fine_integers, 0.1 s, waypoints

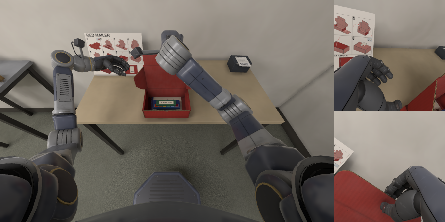R 592 -1 1051, 56 0 -83, 83 0 56, 4, tips 15 35 124, 21 54 126, 4 54 125, -13 55 122, -27 58 109. L 612 209 950, -7 -81 -58, -100 8 0, 45, tips 16 -17 125, 21 -77 125, 4 -77 126, -13 -78 122, -27 -79 109. Base. Head 0 55. Camera 106 1 1319, 57 0 -82, 0 -100 0
59155,-112,105083,18846,18756,5828,391,1525,3471,12449,2082,5355,12566,402,5369,12547,-1260,5471,12236,-2743,5768,10935,61208,20938,94957,15667,-16984,8080,4473,1554,-1707,12451,2107,-7675,12541,364,-7684,12570,-1267,-7750,12156,-2736,-7901,10897,0,0,0,-18,9611

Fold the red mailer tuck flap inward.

58523,-106,104714,18014,17956,6841,0,1572,4827,12100,2082,4966,12367,402,4965,12399,-1264,5245,12143,-2729,5648,10934,61227,20920,94923,15794,-16842,8164,4558,1575,-1777,12452,2087,-7694,12584,375,-7765,12562,-1290,-7820,12124,-2794,-7894,10951,-32,69,5,-107,9662
